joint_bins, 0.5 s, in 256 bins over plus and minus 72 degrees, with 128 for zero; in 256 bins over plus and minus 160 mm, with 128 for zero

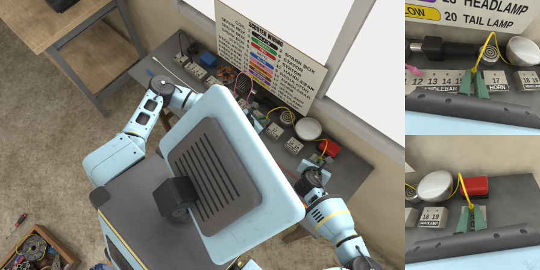R joints 92 40 -97 103 18 -54 79, 604 -156 48, 76 14 -64, 19 -98 1, 10. L joints 96 35 -102 102 18 -57 85, 601 120 49, 76 -14 -63, -20 -98 -2, 10. Torso joints 449. Base. Camera 82 -174 1189, 23 35 -91, 70 -70 -10

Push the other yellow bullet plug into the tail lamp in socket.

128 129 129 131 126 126 129 49 128 129 129 131 125 126 129 48 128 128 128 128
